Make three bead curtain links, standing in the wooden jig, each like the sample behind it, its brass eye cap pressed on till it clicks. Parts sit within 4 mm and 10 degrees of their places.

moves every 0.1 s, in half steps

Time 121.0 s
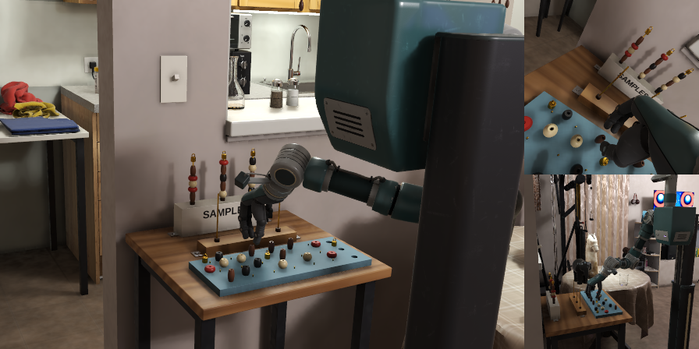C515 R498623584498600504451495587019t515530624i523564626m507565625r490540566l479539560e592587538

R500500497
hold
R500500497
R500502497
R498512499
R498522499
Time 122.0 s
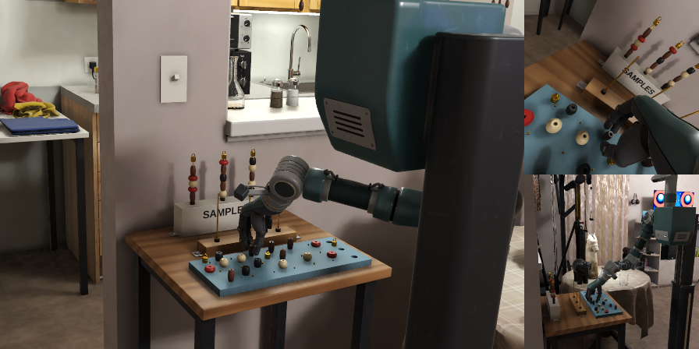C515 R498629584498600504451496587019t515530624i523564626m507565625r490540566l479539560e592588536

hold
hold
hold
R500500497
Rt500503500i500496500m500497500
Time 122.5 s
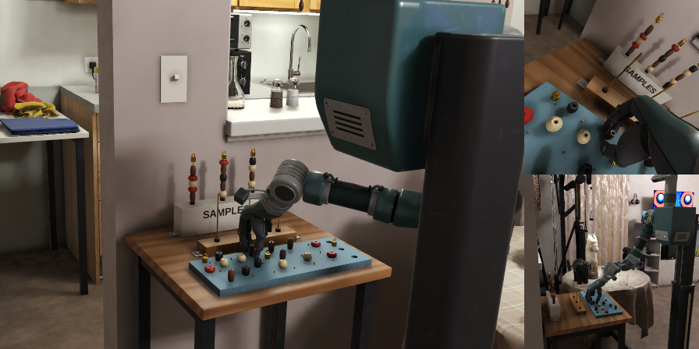C515 R498631584498600504451495587019t515530624i523564626m507564625r490540566l479539560e592588536

Rt500505500i500494500m500495500
Ri500494500m500494500
Rt500504500i500493500m500494500
Rt500504500i500493500m500494500
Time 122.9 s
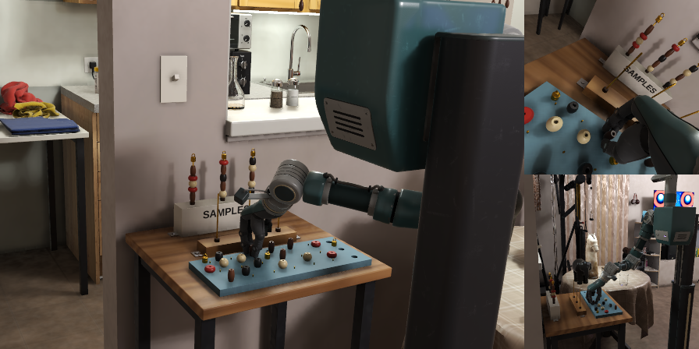C515 R498631584497600504451495587008t515534625i524557626m507558626r490540566l479539560e592588536

R500498497t500501499i500497499m500499499
Rt500505498i499497498m499498498r500500499l500500499
Rt501507498r500500497l500500497
R500498497t501505499
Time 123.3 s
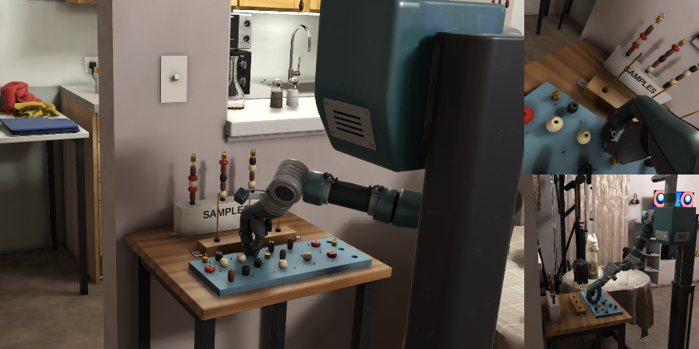C515 R498631584497600504451495587006t515535624i524556626m506557625r491540564l479539558e592588536

R500488497t501504499m500499500r500500497l500500497
R498476499l500501498
R494456501r499501498
R487436505
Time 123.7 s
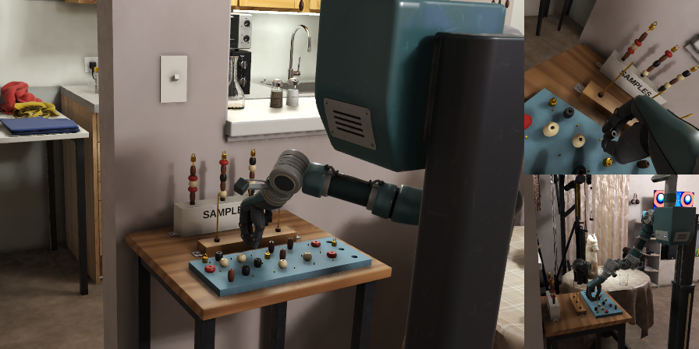C515 R498624584497600504451495587006t515535624i524556626m506557625r490540561l478540555e591587537

R472420512
R457414519e449480545
R450410526501498498500
R449410527
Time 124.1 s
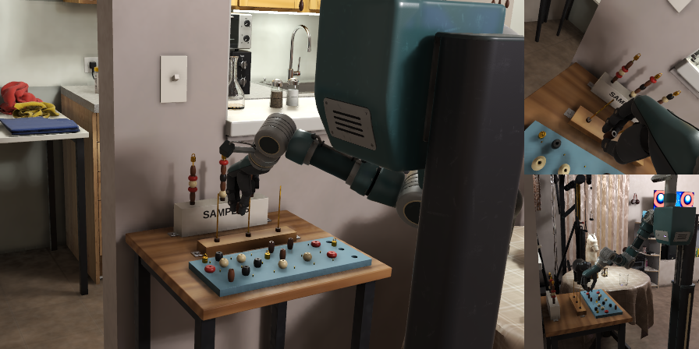C515 R489605589498600505450495586006t515535624i524556626m506557625r490541561l478540555e582584545

R449418527e439460552
R450428529e448452559
R459454530e457460543
R469478527499500502500
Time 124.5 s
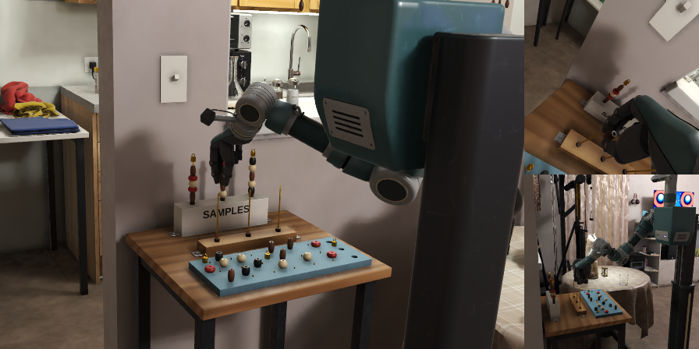C515 R479593596498600504450496586006t515535624i524556626m506557625r490541561l478540555e570575555

R482492514
R493496503
hold
hold
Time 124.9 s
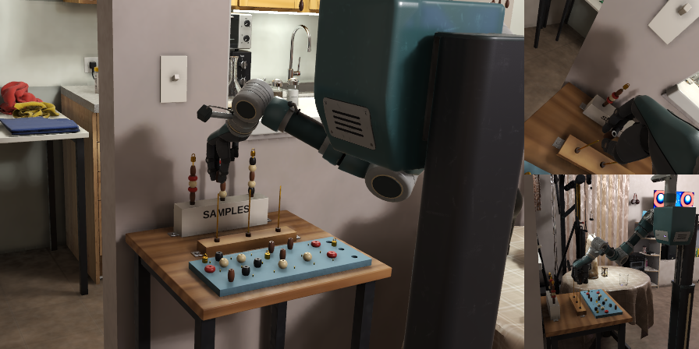C515 R478592598498600504450495586006t515535624i524556626m506557625r490541561l478540555e568574556

R501512496
R501524496
R501526496
R501522498
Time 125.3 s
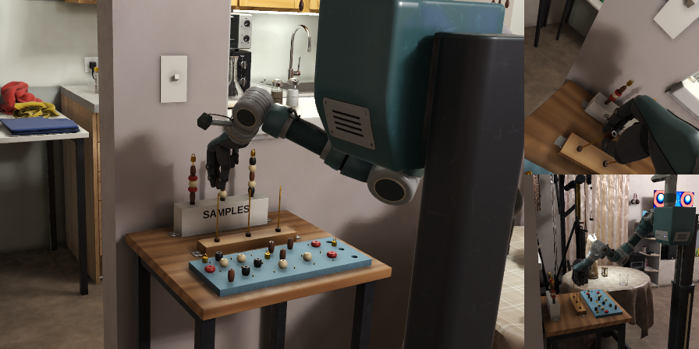C515 R478597597498600504450495586006t515535624i524556626m506557625r490541561l478540555e569575555

R500520500
R502516501
R500512500
R500510497
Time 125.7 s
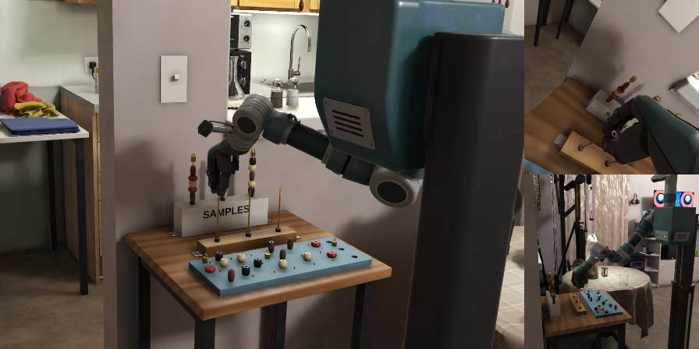C515 R478600598498600504450495586006t515535624i524556626m506557625r490541561l478540555e570576554

hold
hold
hold
R498514499
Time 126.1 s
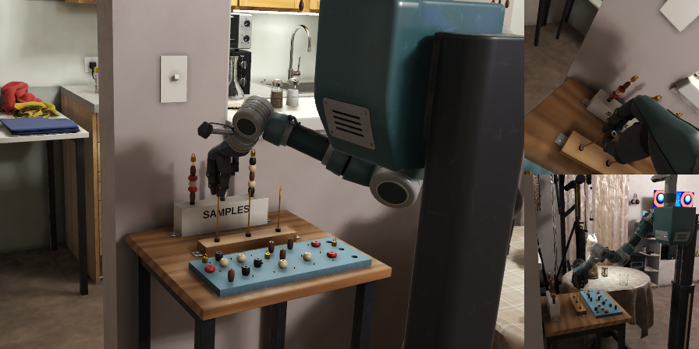C515 R478601598497600504450495586006t515535624i524556626m506557625r490541561l478540555e570576554

R498530499
R500548497
R500558497
R500564497
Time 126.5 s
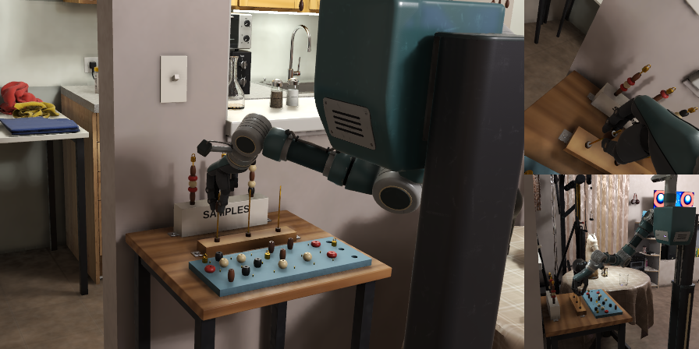C515 R478612598498600504450496586006t515535624i524556626m506557625r490541561l478540555e571578551

R500562497
R501552496
R501536498
R501518498
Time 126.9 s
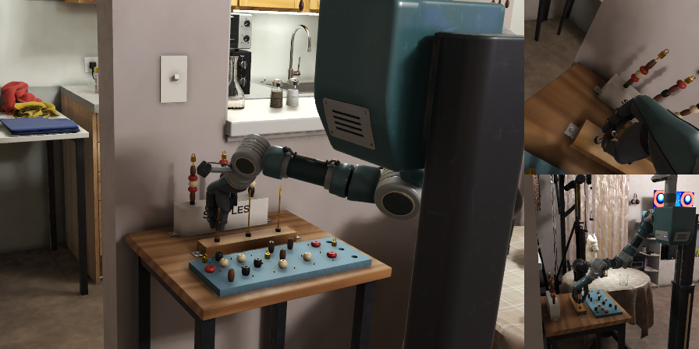C515 R478622598498600504450495586006t515535624i524556626m506557625r490541561l478540555e571580548

hold
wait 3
Rt501503499
Rt500501500i500499500m500499500
Rt500499500i500501500m500501500
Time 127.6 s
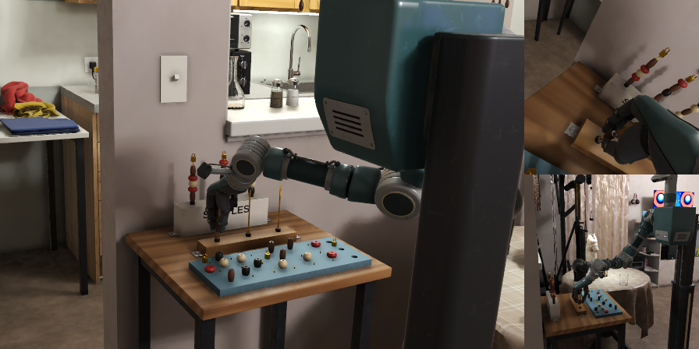C515 R478622598498600504450495586007t515534624i524556626m506557626r490541561l478540555e571580548

Rt500499500i500501500m500502500
Rt500498500i500502500m500503500
Rt500497500i500503500m500503500
Rt500495500i500507500m500505500r500500501l500500501
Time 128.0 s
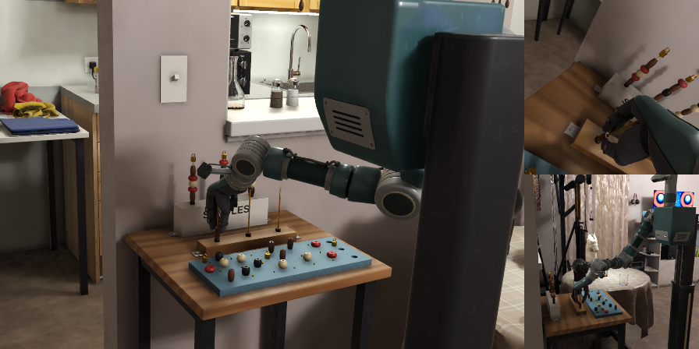C515 R478622598498600504450495586013t515532624i524559626m506561625r490541561l478540555e571580548

Rt500497500r500500502l500500502
Rr500499503
Rr500500502l500500502
Rr500500502
Rr500500502
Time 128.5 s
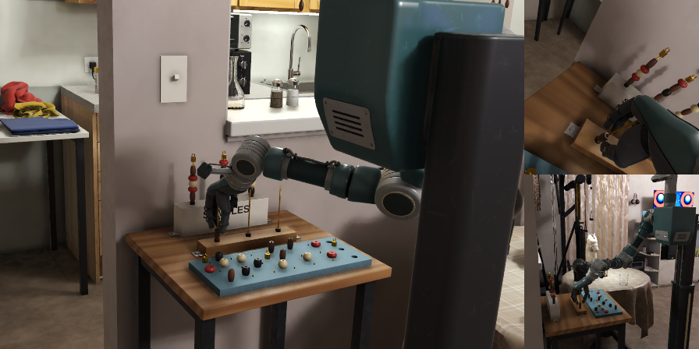C515 R478622598498600504450495586019t515529624i524564626m506564626r490540564l478540558e571580548

R500496497l501499501e499494509
R498478496
R500456497
R500428497
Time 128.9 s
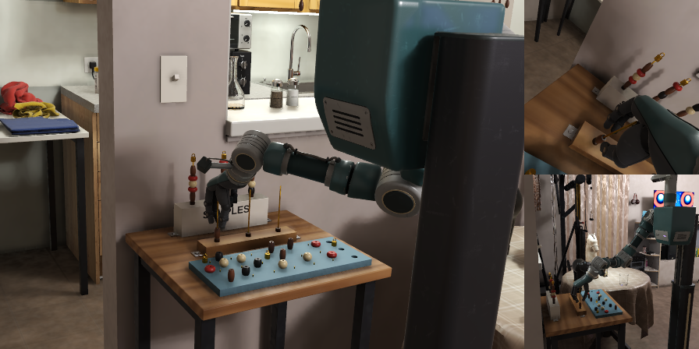C515 R478618598497600504450495586019t515529624i524564626m506564626r490540566l479539559e572579550

R498406496l500500501
R501400491
R506410482e493482524
R511436474e505484523
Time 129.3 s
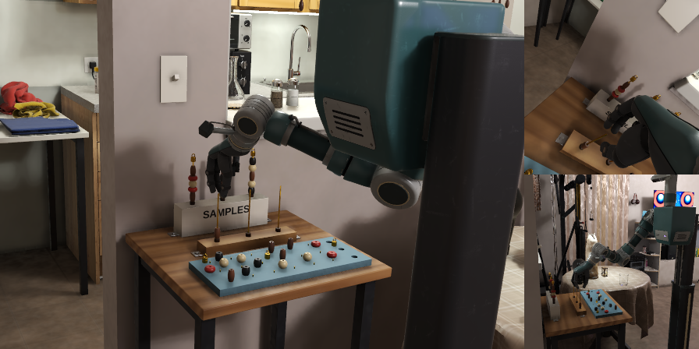C515 R479598596497600504450495586019t515529624i524564626m506564626r490540566l478539560e570576554

R515464469e511492515
R511486478e508498506
R504496491e500498500
hold
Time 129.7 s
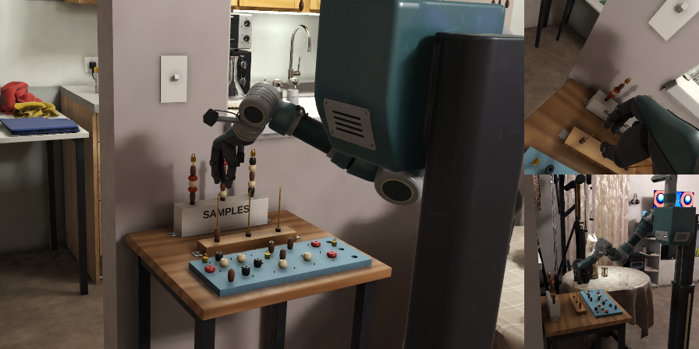C515 R481593593497600504450495586019t515529624i524564626m506564626r490540566l478539560e572575556

hold
hold
Rt500496501i499506501m500497497
Rt500483502i498520502m499485485
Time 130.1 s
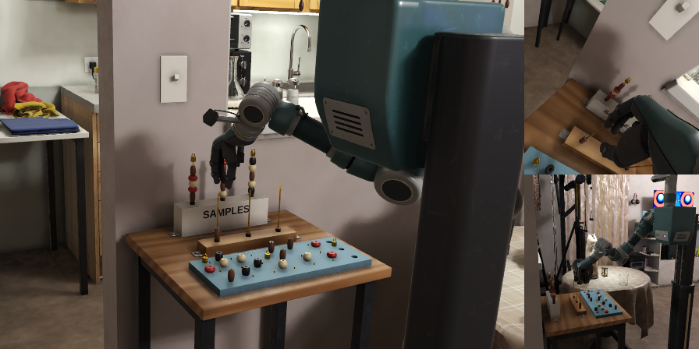C515 R481593593498600504450495586023t515527625i523568627m506561623r490540566l478539560e572575556

Rt500469501i496532500m499482469
Rt500466498i493532497m500485460
Rt501476497i494521496m501494471
Rm501498486
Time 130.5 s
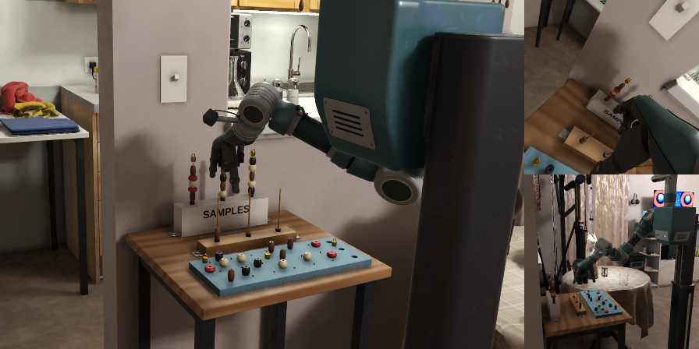C515 R481593593498600504450495586068t515491624i516605624m506543580r490540566l478539560e572575556

Rt500495499i498502499m501499494
Rm500501496
Rm500501497
R502498494t500503501i500492502
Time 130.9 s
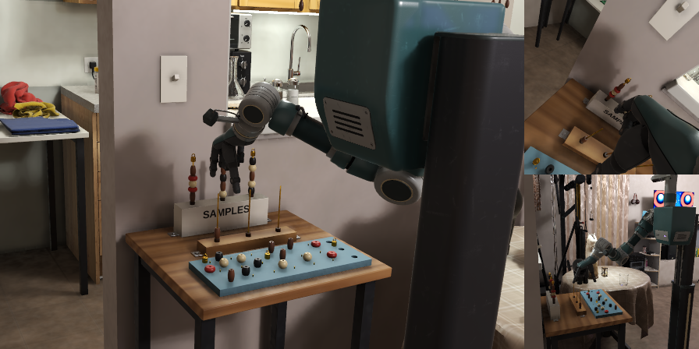C515 R481593593498600504450495586071t515488623i515605624m506543575r490540566l478539560e572575556

R518502486t500508502i500487502
R540506482t500512501i500485497
R571512494t500512500i500489493
R593520510t500509497i500490486
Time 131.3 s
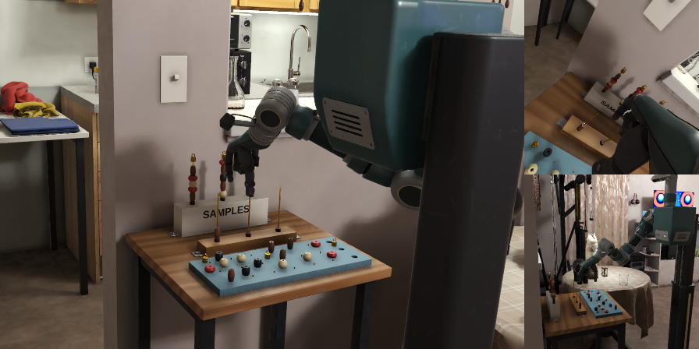C515 R492595591497600504450495586047t515502624i515586620m506543575r490540566l478539560e581577554

R605524521t500509492i501489486
R606524526t501512484i502489490
R604522527t500510485i501492496e605484494
R601524527t500511490i500497499e603476492
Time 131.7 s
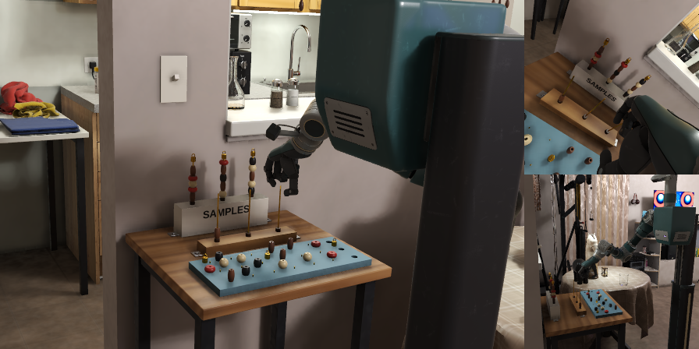C515 R515601597497600504450495586027t516516608i517572607m506543575r490540566l478539560e604576552

R601526527501502498500t499501500i500499500m500500499
R598530525t500502499i500496499m500500497r500501498l501500498
R578544521t501504499i500499500m500501500r500500501l501500500
R554560514t501502498i500499500r500500501
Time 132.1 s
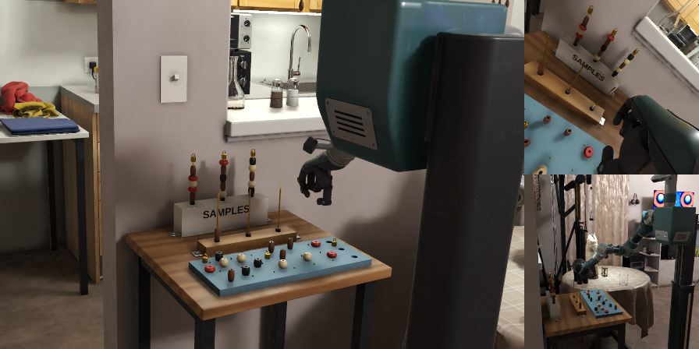C515 R534610603498600504451496587021t516521607i517570607m506544574r490540566l479539559e623571548

R527570507t500503499i500498500m500500498r500500498l500500498
R509568501t500501500i500500501m500499500r500501500l500499500
R501560498i500501500r500500501l500500501
R501550498t501501500i500502500m500500502
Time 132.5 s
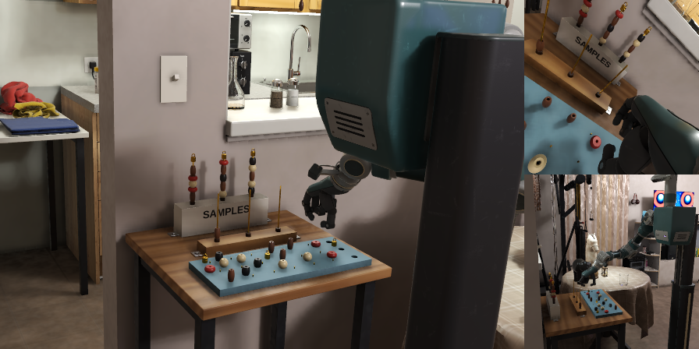C515 R537624604498600504451496587019t516522606i517570608m506543574r490540566l479539560e625573543

R500528497
hold
hold
R500498497
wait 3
R501498498
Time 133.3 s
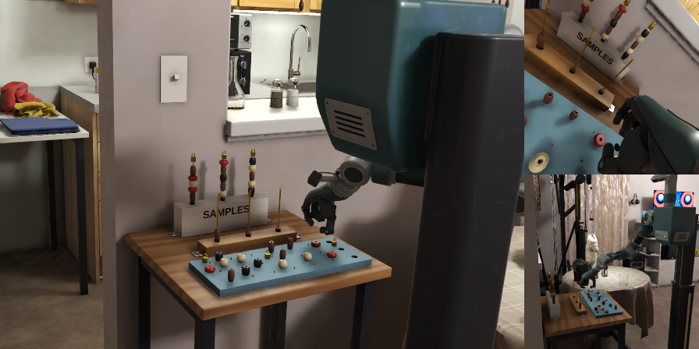C515 R537626604498600504451496587019t517523606i517571607m506544574r490540566l479539560e624574542

hold
hold
hold
R498514499
R498528499
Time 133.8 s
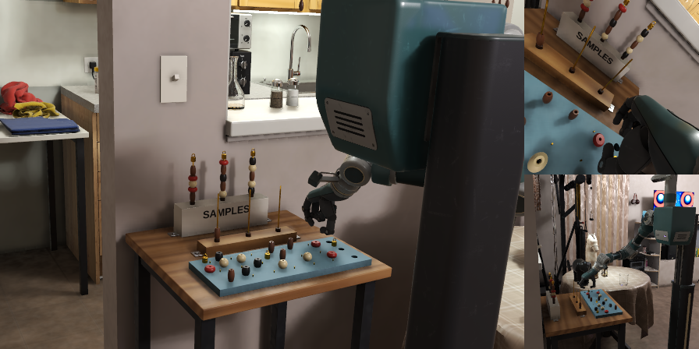C515 R537627604498600504451496587019t517523606i517571607m506544574r490540566l479539560e624574542

R500536497
R500536497
R500530497
R500520497
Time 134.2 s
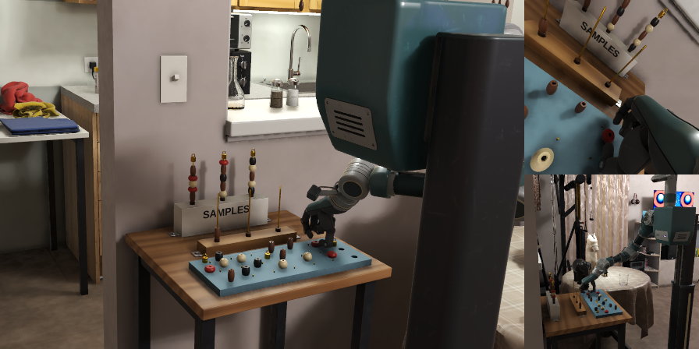C515 R537635604498600504451496587019t517523606i517571607m506544574r490540566l479539560e622576540

R500510497
hold
R500500497
hold
Rt500502500i500497500
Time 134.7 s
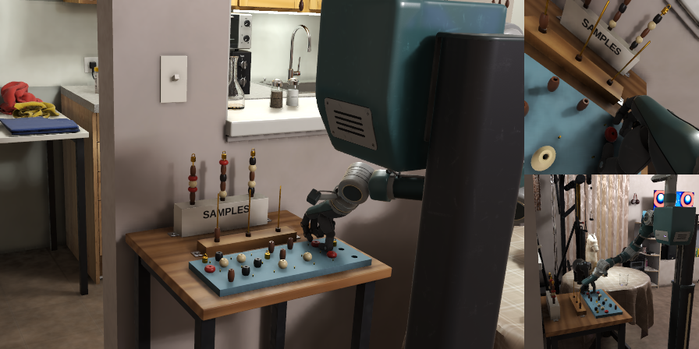C515 R537636604498600504451496587019t517523606i517571607m506544574r490540566l479539560e622577539

Rt500505500i500495500
hold
Ri500495500
Ri500495500
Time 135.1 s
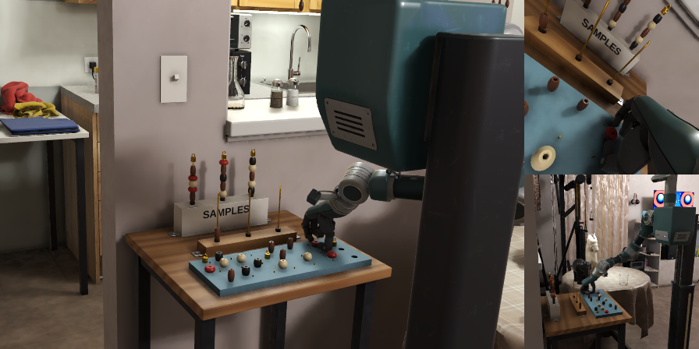C515 R537636604498600504451496587012t517528606i517566608m506544574r490540566l479539560e622577539

Rt501501500i501495500
Rt501502500i501495500
Rt500501500i500499500
Rt500501499i500498499m500500499r500500499l500500499
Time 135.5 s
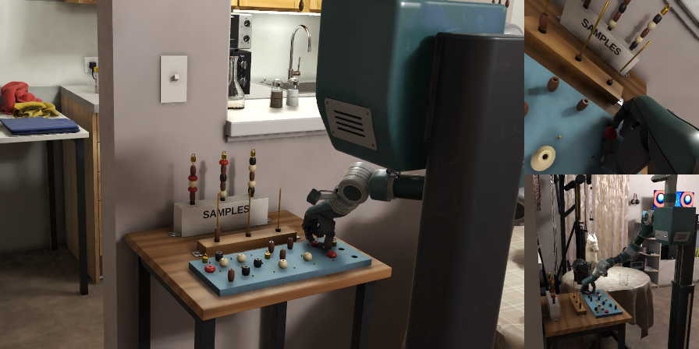C515 R537636604498600504451496587009t517529606i518562608m506543574r490540566l479539560e622577539

Rt500503499i500497498m500500497r500500497l500500497
R500498497l501500497
R500488497t500504499i501496498m500500497r500500497
R497478498i501495498m500500497r500500497l501501498
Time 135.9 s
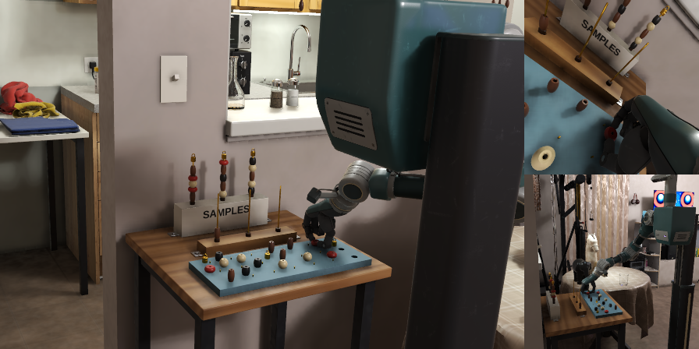C515 R537635604498600504451496587007t518530607i518562608m506544571r490540563l479539557e622577540

R494462498m500500497l500500498
R486448495m500500497r500500497l500500498e503486520
R460440491m500500497l500500498
R434442485
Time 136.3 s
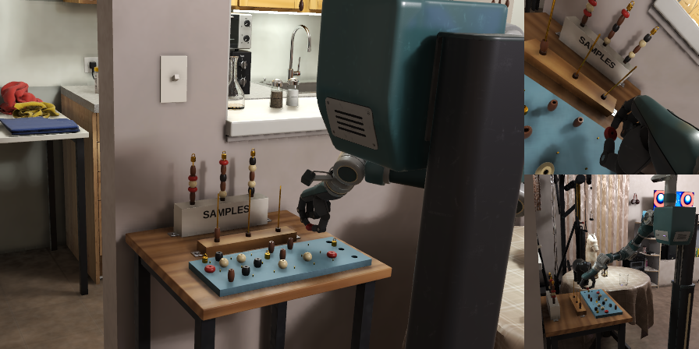C515 R531624603498600504451495587007t518530607i518562608m506544567r490540560l479540554e621575543

R417444483498498499500m500501498r500501498l500501498
R412446482
R411446481
R412448482m500500499r500501499
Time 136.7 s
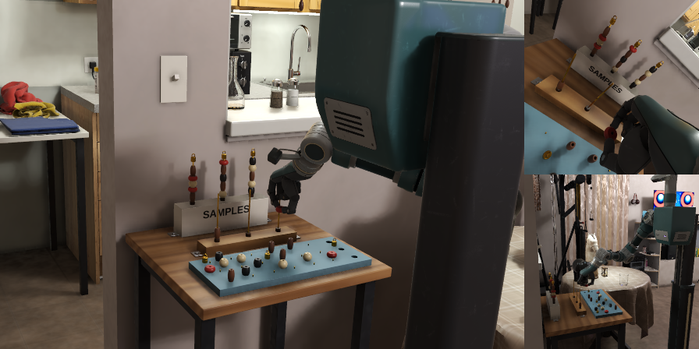C515 R512612599498600504450496586008t518530607i518562608m506545565r490541558l478541552e605579548

R412448482
R412448482
R412448482
R413452485
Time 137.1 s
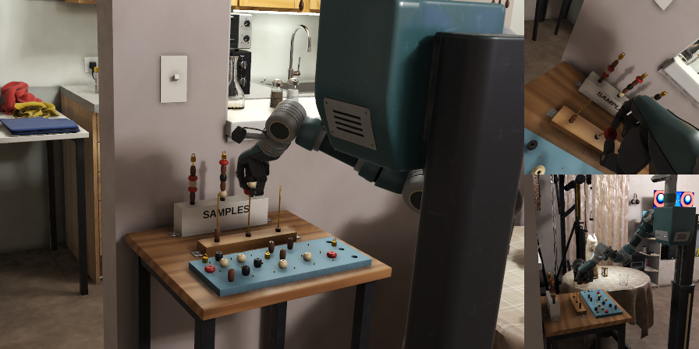C515 R493601596498600504450496586008t518530607i518562608m506544564r490542557l478541552e586579552

R419466494e423482519
R429480504
R446492511
R462498512500498503500
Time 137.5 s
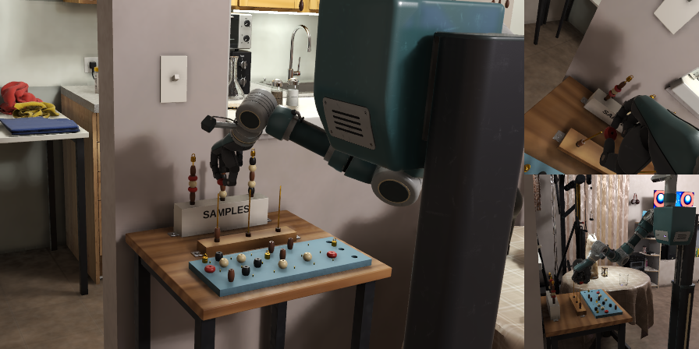C515 R479598598499600504450496586008t518530607i518562608m506544564r490542557l478541552e571576555

R481500506
hold
R500500497
hold
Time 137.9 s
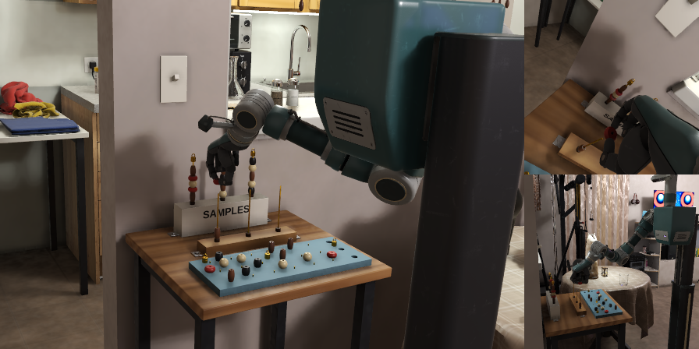C515 R478598598498600504449495586008t518530607i518562608m506544564r490542557l478541552e569575555

R500502497
R498510496
R501518496
R501522496
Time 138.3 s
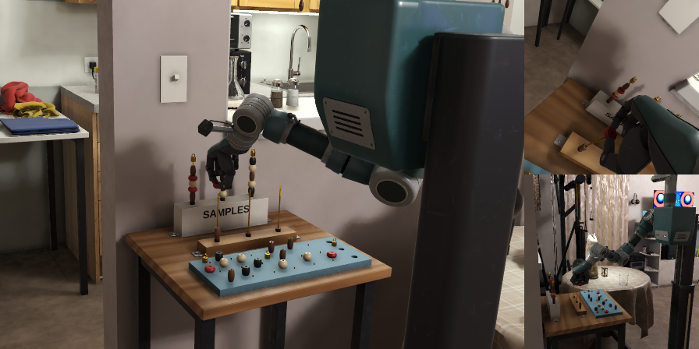C515 R478601598498600504449495586008t518530607i518562608m506544564r490542557l478541552e570576554

R501520498
R500516500
R500512503
R500510500
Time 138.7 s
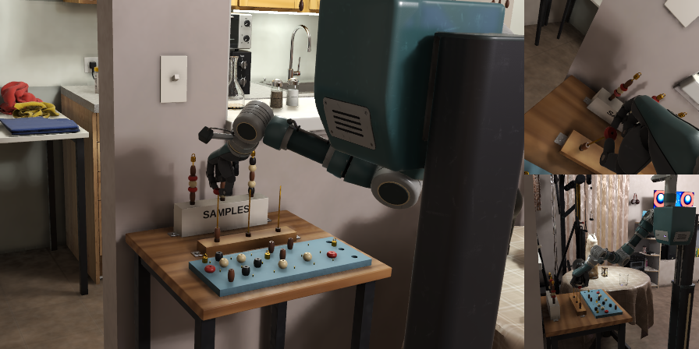C515 R478604599498600504449495586008t518530607i518562608m506544564r490542557l478541552e570576553

R500510497
hold
hold
hold
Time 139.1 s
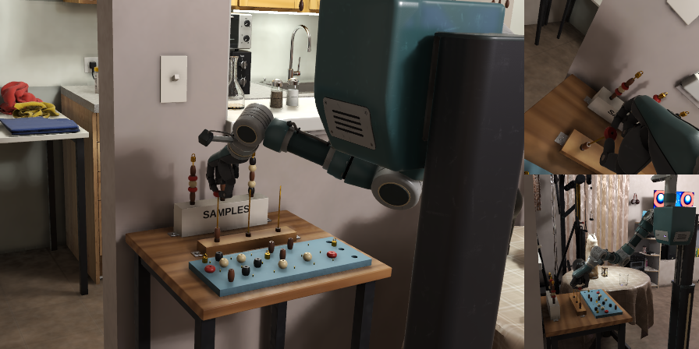C515 R478605599498600504449495586008t518530607i518562608m506544564r490542557l478541552e571577553

R500518497
R500538497
R500556497
R500564497500502500500
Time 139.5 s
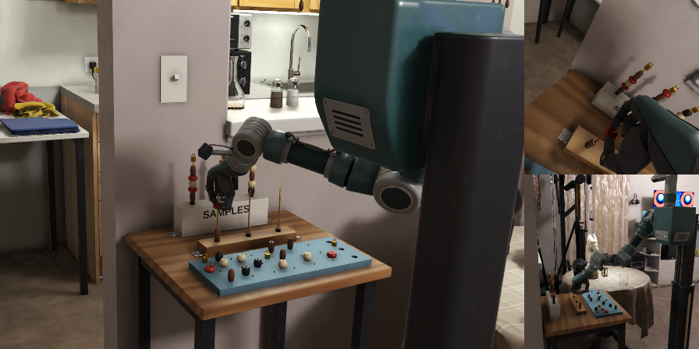C515 R478614599498600504449496586008t518530607i518562608m506544564r490542557l478541552e571578551

R501558498
R501542498
R500522497
hold
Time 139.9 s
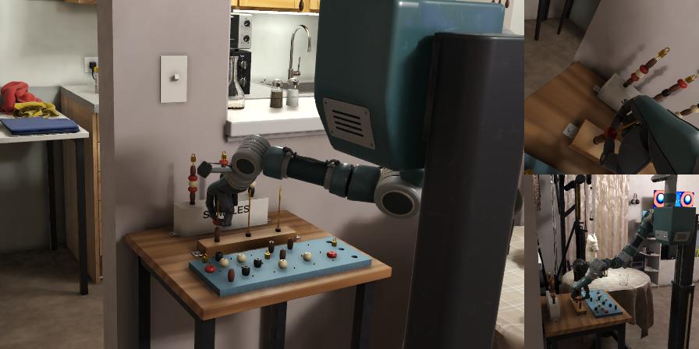C515 R478622599498600504450496586008t518530607i518562608m506544564r490542557l478541552e571580548

hold
hold
Rt500502499i500498500
Rt499500500i500499500
Rt500499500i500501500
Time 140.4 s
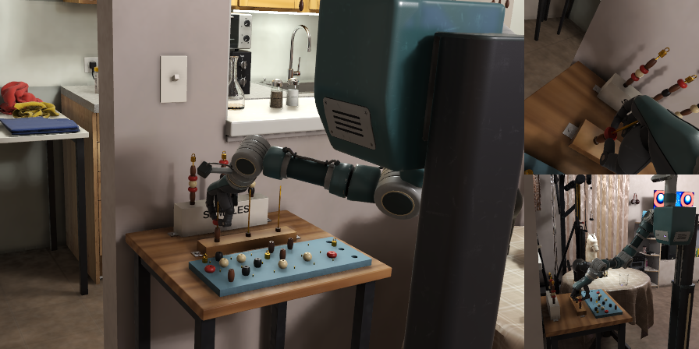C515 R478622599498600504450496586008t517530607i518562609m506544564r490542557l478541552e571580548

Rt500498500i500502499
Rt500497500i500503499
Rt499494500i499507500m500499504r500500502l500499502
Rt500494500i499507500m500500506r500500504l500499504
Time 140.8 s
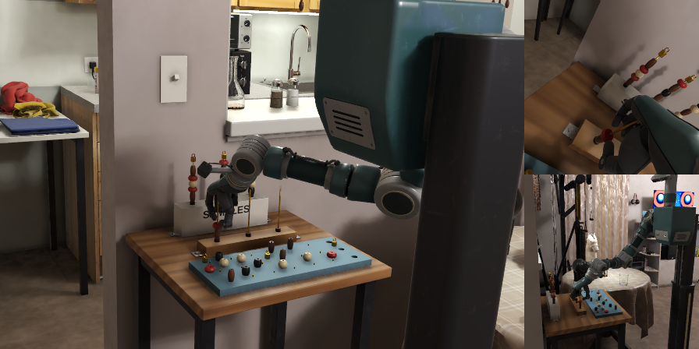C515 R478622599498600504450496586016t517525607i517568608m506544567r490541559l478540553e571580548

Rm500499507r500499503l500499503
Rt500499500m500500505r500498504
Rm500500503r500498503l500500502
Rm500500502r500499503l500500503
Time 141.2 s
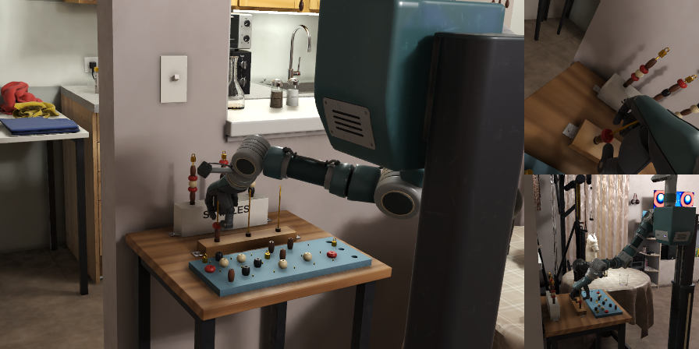C515 R478622599498600504450496586019t517523607i517571608m506544573r490539563l478540557e571580548

Rl501500502
R500490497r500501502l501500502
R500472497e502492514
R498448499
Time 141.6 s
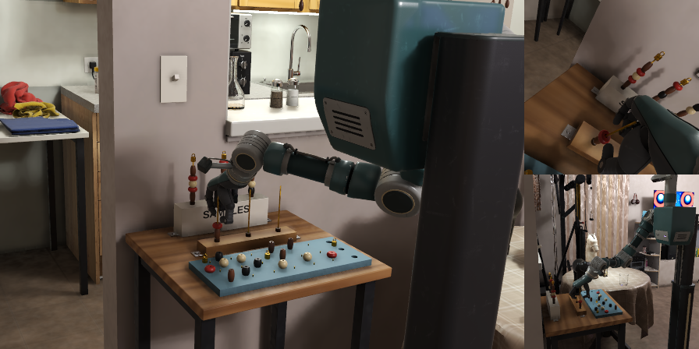C515 R478618599498600504450495586019t517523607i517571608m506543574r490540566l479540559e571579549

R498426499
R500416493
R507418483
R510436475
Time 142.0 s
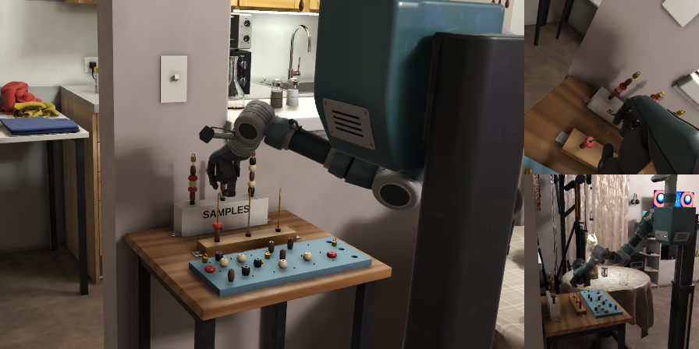C515 R479601597497600504450495586019t517523607i517571608m506543574r490540566l479540559e571577553

R514460470
R513480475
hold
hold
